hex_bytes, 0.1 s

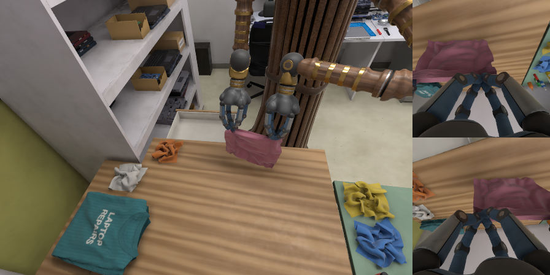R 39 677 661, -17 91 -37, 38 -29 -88, 0, tips 0 -5 176, 13 -1 179, 2 12 180, -13 -1 179. L 214 673 584, -17 91 -38, 91 29 29, 2, tips 0 10 179, 6 -2 176, -2 -12 179, -11 -2 177. Base. Camera 1699, -8 74 66, 99 11 0

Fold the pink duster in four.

7D680A7C67E67DA7FBFFF8008008008008008008008008008008008007F87E27C98197EA7F4FFF800800800800800800800800800800800800800800800
